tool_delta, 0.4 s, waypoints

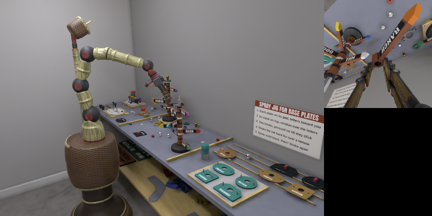R 26 440 1713, 48 88 3, -5 -1 100, 30. Base. Camera 761, -1 28 96, 100 5 0

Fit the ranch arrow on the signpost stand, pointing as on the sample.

R417385441487500475491 B500500500
